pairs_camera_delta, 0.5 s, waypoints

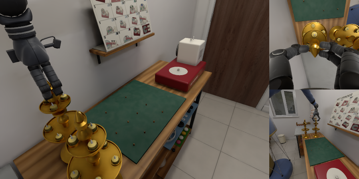R -280 8 479, 5 82 57, 69 39 -61, 29, tips 0 -26 159, 15 25 160, -15 25 160. Base. Camera 1373, -5 -82 -57

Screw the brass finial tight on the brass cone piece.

position x=-1 y=-1 z=-1 rotation rx=-2.9 ry=-49.3 rz=-34.5 grip=-1 thumb thumb_x=+0 thumb_y=+0 thumb_z=+0 index index_x=+0 index_y=+0 index_z=+0 middle middle_x=+0 middle_y=+0 middle_z=+0 | base forward=+0 left=+0 turn_left=+0.0
